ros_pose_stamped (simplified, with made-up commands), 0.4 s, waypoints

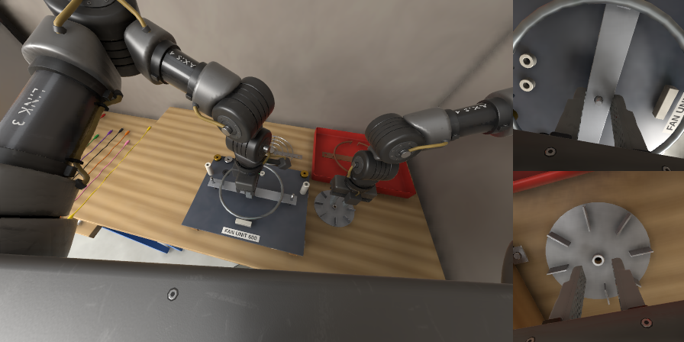R 381 -263 46, 0 0 -100, -18 -98 0, 32. L 375 32 121, 0 0 -100, -98 19 0, 30. Base. Head 3 55. Camera 122 4 582, 57 3 -82, 5 -100 0
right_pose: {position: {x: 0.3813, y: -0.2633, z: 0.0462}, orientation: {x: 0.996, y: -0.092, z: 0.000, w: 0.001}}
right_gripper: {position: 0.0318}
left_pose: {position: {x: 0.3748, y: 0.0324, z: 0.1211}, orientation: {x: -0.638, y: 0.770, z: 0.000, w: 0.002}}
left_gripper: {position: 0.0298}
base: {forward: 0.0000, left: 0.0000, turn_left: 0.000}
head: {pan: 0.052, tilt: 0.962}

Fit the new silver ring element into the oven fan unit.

right_pose: {position: {x: 0.3812, y: -0.2631, z: 0.0462}, orientation: {x: 0.996, y: -0.092, z: 0.000, w: 0.001}}
right_gripper: {position: 0.0312}
left_pose: {position: {x: 0.3742, y: 0.0323, z: 0.1106}, orientation: {x: -0.638, y: 0.770, z: 0.000, w: 0.002}}
left_gripper: {position: 0.0000}
